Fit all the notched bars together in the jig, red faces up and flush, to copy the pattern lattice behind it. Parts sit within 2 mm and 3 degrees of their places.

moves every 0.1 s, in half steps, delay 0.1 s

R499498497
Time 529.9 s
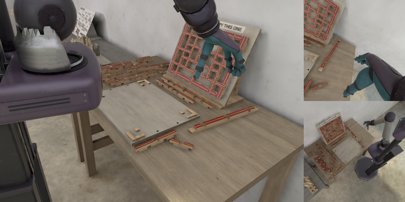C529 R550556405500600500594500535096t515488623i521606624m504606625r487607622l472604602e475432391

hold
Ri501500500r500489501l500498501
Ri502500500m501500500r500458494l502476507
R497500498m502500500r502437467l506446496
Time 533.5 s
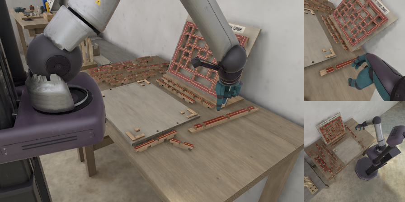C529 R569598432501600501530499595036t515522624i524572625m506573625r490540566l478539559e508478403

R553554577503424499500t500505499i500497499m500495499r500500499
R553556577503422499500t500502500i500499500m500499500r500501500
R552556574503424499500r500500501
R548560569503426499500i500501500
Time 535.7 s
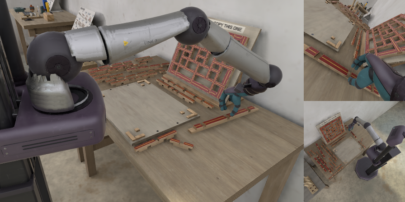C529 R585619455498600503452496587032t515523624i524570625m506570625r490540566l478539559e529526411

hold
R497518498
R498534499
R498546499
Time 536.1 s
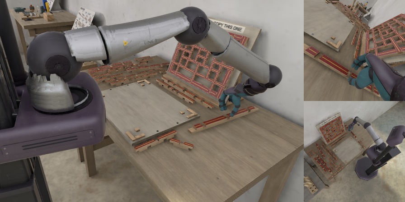C529 R585622455498600503452496587032t515523624i524570625m506570625r490540566l478539559e529528411

R498540499
R498532499
R498522499
R499514497
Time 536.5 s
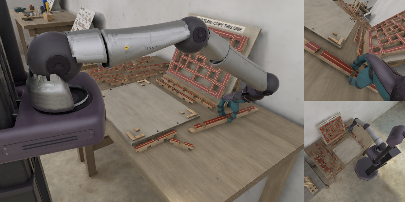C529 R585628456498600503452496587032t515523624i524570625m506570625r490540566l478539559e530533411

Rt500505500i500496500m500495500
hold
Rt500505500i500496500m500495500
Rt500506500i500496501m500500499
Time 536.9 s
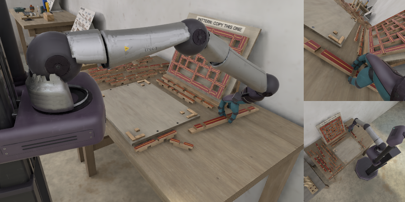C529 R586628455498600503452496588026t515526625i524567625m506566626r490540566l478539559e530534411

Rm500501500
Rt499507499i500495500
Rt499508499i500499499
Rt500504499i500497499m500499500
Rt500511497i499494498m500496498r500500499l501501499
Rt501517495i499490497m500493497r500500497l501501498
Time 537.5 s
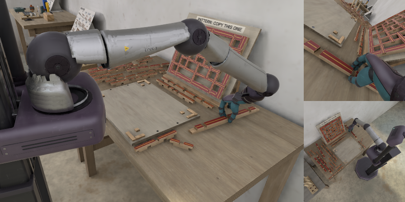C529 R586628455499600503452497588022t515528625i524564626m506566625r490540566l478539559e530534411

R495500501t502521493i498489497m500492497l501500497
R495478501i498489497r500500497l500500497
R491452504502504501500r500500497
R473426515502520501500t502519494i498488496r500500497l501501498
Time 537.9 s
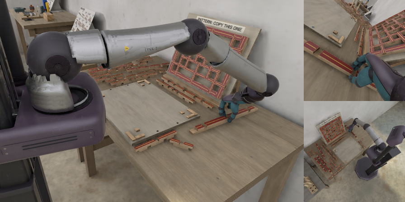C529 R585628455498600503452497588019t515530624i524563626m506564624r490540563l479539556e529533411

R450420531502538501500r500500497l501501498e460360518
R420440551500556500500e442350529
R400464562500566500500r500501497l500500498
R389484568500570500500
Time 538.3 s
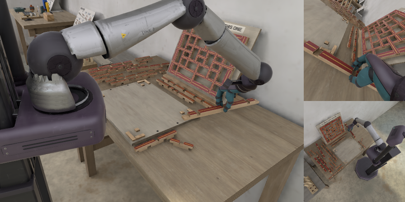C529 R579617460499600504468496595019t515530624i524563626m506564624r491540559l479540554e524513414

R385492568500574500500
R385496568500574500500t503519494r499501499l500501499
R388498567500572500500
R395500557497566501500e438452531
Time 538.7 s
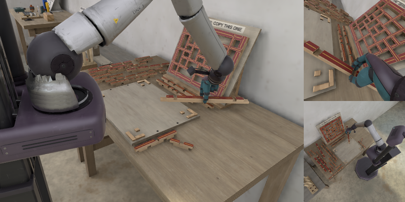C529 R559615474501600505516495599019t515530624i524563626m506564624r490541557l479541552e509492420

R404502551496560502500r500501499l500501499e413468563
R409502549497556501500e381482595
R407500553500560500500e343496617
R406498559500564500500e311510620
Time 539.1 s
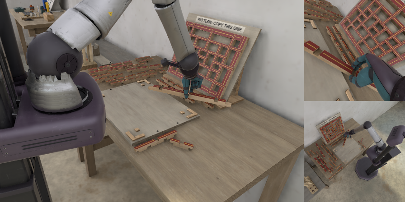C529 R542615484501600503549496587019t515530624i524563626m506564624r490542556l478542551e492488433

R405500561501566498500e293530611
R408502560501562498500e293546591
R421506554502546497500e331550564
R441508542502530497500e379544541
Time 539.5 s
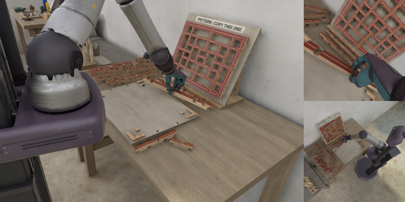C529 R526617493502600502577497564019t515530624i524563626m506564624r490542556l478542551e460494449

R466508527e431532523
R484506512
hold
R497500501500500500500
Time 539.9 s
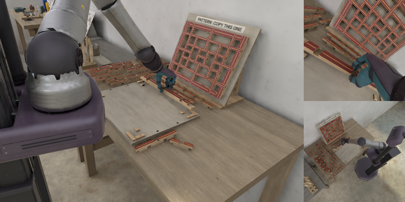C529 R521618498503600502582496557019t515530624i524563626m506564624r490542556l478542551e451497452

hold
hold
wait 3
R499504497500502500500
R498512496501506498500
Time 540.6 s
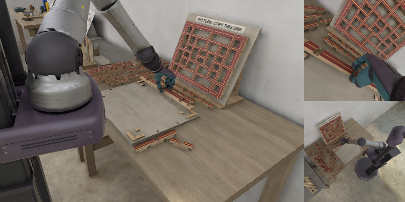C529 R521618498503600502582496557019t515530624i524563626m506564624r490542556l478542551e451498452

R498518496
R498518496
R500516496
R501512498
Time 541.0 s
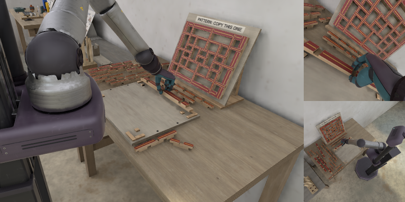C529 R520622498504600502584495554019t515530624i524563626m506564624r490542556l478542551e449502454

R499510497
R498508499t504519494r500501500
R499508497
R498508499
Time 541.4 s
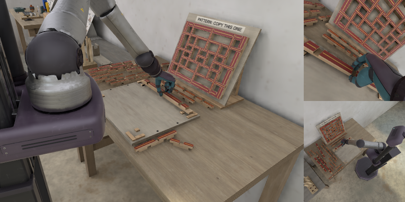C529 R521624498504600502584495554019t516530624i524563626m506564624r490542556l478542551e449503455

R499508497
hold
R499502497
Rt502514496i499491498m499494498
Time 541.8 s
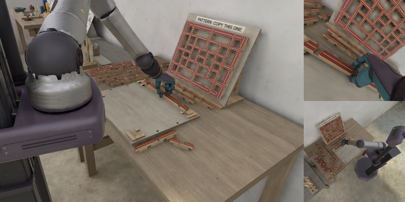C529 R521625498504600502584495554019t516530624i524563626m506564624r490543556l478542551e449505455

Rt501505499i500497499m500498499
Rt500499500i500501500m500501500
Rt500497500i500503500m500503500
Rt500495500i499505500m500505500
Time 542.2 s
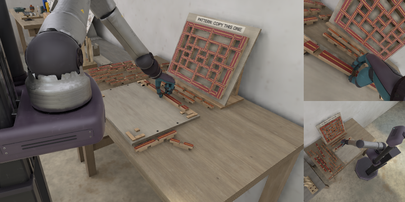C529 R521625498504600503584495554022t515529624i524565626m506566625r490543556l478542551e449505455

hold
Rm500501500
Rt500497500m500499500
hold
hold
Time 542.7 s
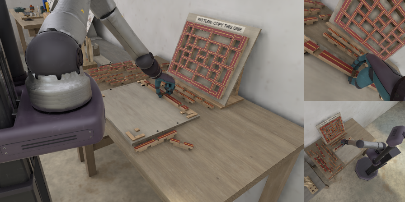C529 R521625498504600502584495554030t515524624i523569626m506569625r490543556l478542551e449505455

hold
R497472498t500497500i500501500m500501500r500499502l500499501
R492446502500496500500r500497503l501497503
R466436519501478498500t500499500r500498506l500499504
R435448536504456498500t500501500r500499504l500499503
